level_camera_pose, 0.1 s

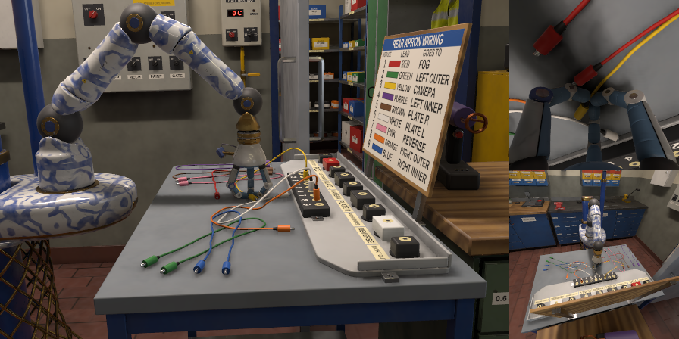R -21 355 1212, -1 100 1, 88 0 47, 4, tips 0 -15 131, 2 2 131, -11 7 131. Base. Camera 1203, -1 22 97, 100 3 0
R495589553499600501588500547004t500500500i500500500m500500500 B500500500

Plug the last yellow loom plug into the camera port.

R495588553499600501588500547000t500502500i498498498m502499499
